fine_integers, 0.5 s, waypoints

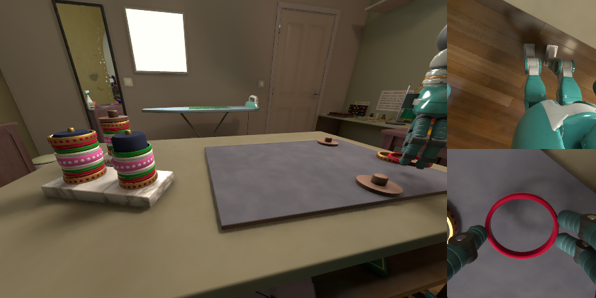R 203 -592 63, 2 -1 -100, -24 97 -1, 62, tips 0 -40 146, 12 40 146, -12 39 147. L 328 179 304, 0 0 -100, 0 -100 0, 126, tips 0 75 145, 12 -74 147, -12 -74 147. Base. Head -34 20. Camera 181 -52 194, 78 -53 -34, -56 -83 0
20254,-59193,6280,-3723,31012,-163,6218,0,-4006,14581,1152,3962,14648,-1151,3882,14678,32767,17913,30375,-31387,1,29,12610,0,7514,14545,1151,-7403,14656,-1152,-7404,14655,0,0,0,-5951,3504

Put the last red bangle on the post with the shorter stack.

29519,-42376,11582,-3750,31102,56,5929,0,-3864,14573,1151,3806,14642,-1152,3784,14671,32760,17917,30389,-31392,1,27,12610,0,7514,14545,1151,-7403,14656,-1151,-7404,14655,0,5,-1,-5923,3494
